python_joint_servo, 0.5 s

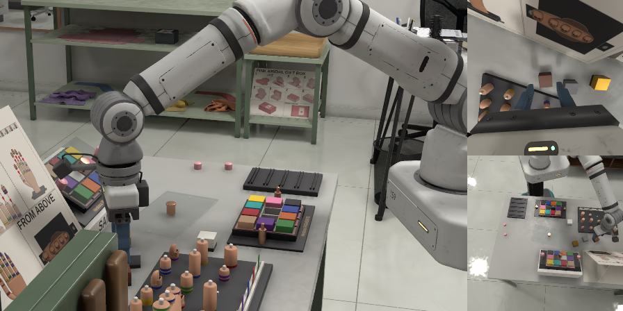R joints -15 56 66 0 59 10, 721 181 49, -1 0 -100, 10 -100 -1, 46. Torso joints 481. Camera 744 1344 606, -16 -93 -32, -99 16 3
arm.servo_j([-0.266, 0.970, 1.151, 0.007, 1.024, 0.167])
arm.gripper.move(0.046)
torso.move(0.481)

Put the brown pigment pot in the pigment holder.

arm.servo_j([-0.263, 0.989, 1.151, 0.007, 1.004, 0.165])
